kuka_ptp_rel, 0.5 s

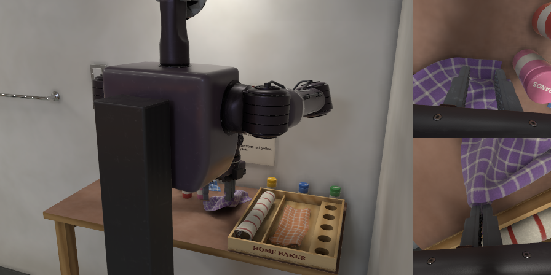R joints 87 8 -107 94 -73 -4 102, 403 23 90, 0 0 -100, 96 -28 0, 2. L joints 86 33 -115 94 -63 -5 93, 466 155 43, 0 0 -100, 84 55 0, 30. Torso joints 830. Base. Camera -732 -539 672, 83 48 -28, 50 -87 0

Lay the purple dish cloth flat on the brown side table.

R: GRIP(3.2)
L: PTP_REL {A1 -2.70, A2 -1.30, A3 -0.70, A4 -2.87, A5 2.20, A6 -1.20, A7 -1.17}
